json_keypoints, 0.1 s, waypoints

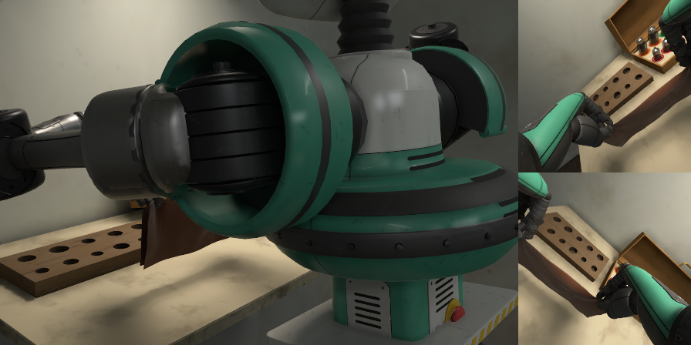R 494 -217 953, 0 3 -100, 98 19 0, 0, tips 15 38 125, 22 50 126, 4 50 125, -13 47 122, -28 49 109. L 479 -20 956, 1 2 -100, -100 2 -1, 0, tips 17 -39 124, 22 -52 126, 5 -49 124, -13 -47 121, -28 -49 110. Base. Camera -283 519 1209, 66 -72 -21, -73 -68 2
{"right": {"points": [495.0, -220.3, 1072.9, 484.7, -218.9, 952.9, 504.3, -215.1, 952.9], "thumb": [15.3, 37.5, 125.0], "index": [21.6, 50.3, 125.6], "middle": [3.9, 49.9, 125.0], "ring": [-12.5, 46.8, 121.6], "little": [-27.7, 49.4, 109.5]}, "left": {"points": [478.1, -22.1, 1076.1, 469.3, -20.0, 956.1, 489.3, -20.5, 956.2], "thumb": [16.9, -38.7, 124.1], "index": [22.4, -51.6, 126.0], "middle": [4.6, -48.7, 123.9], "ring": [-12.8, -47.1, 121.4], "little": [-27.8, -49.2, 109.6]}, "base": [0.0, 0.0, 0.000]}

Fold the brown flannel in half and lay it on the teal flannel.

{"right": {"points": [501.6, -250.3, 1075.0, 492.2, -250.6, 954.9, 511.8, -246.9, 955.0], "thumb": [17.3, 57.8, 117.5], "index": [20.1, 39.8, 121.7], "middle": [4.7, 46.2, 123.0], "ring": [-12.5, 46.7, 121.6], "little": [-27.6, 49.4, 109.5]}, "left": {"points": [485.3, -55.0, 1078.2, 476.7, -53.3, 958.1, 496.7, -53.7, 958.4], "thumb": [17.0, -55.5, 117.6], "index": [20.2, -39.5, 121.0], "middle": [4.7, -46.2, 122.5], "little": [-27.7, -49.1, 109.6]}, "base": [-0.6, 0.0, 0.001]}
